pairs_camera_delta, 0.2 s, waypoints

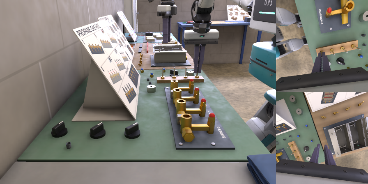R 146 -263 1093, 3 93 37, 49 -34 80, 19. L 256 -96 926, 4 88 48, -100 0 10, 5. Base. Camera 316, -3 -93 -37

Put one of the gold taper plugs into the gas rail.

R: position x=+0 y=+1 z=+0 rotation rx=+0.1 ry=+0.1 rz=-0.2 | L: position x=-5 y=-36 z=-26 rotation rx=+0.3 ry=+7.7 rz=+3.1 grip=-4
